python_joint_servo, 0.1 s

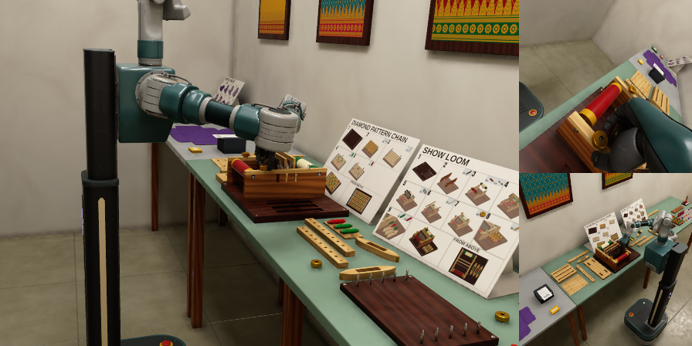R joints 78 48 -82 113 108 -65 -46, 417 -32 942, 0 0 -100, -25 97 0, 22, tips 15 21 125, 15 72 126, 6 44 73, -10 40 66, -21 39 59. Torso joints 674. Base. Camera -182 -1612 1348, 33 91 -25, 94 -33 5
arm.servo_j([1.365, 0.839, -1.428, 1.968, 1.881, -1.140, -0.800])
arm.gripper.move(0.022)
arm.move_thumb(0.015, 0.021, 0.125)
arm.move_index(0.015, 0.072, 0.126)
arm.move_middle(0.006, 0.044, 0.073)
arm.move_ring(-0.010, 0.040, 0.066)
arm.move_little(-0.021, 0.039, 0.059)
torso.move(0.674)
base.move(0.000, 0.000, 0.000)

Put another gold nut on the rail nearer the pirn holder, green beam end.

arm.servo_j([1.367, 0.840, -1.426, 1.968, 1.884, -1.143, -0.800])
arm.move_index(0.016, 0.073, 0.125)
arm.move_middle(0.006, 0.043, 0.074)
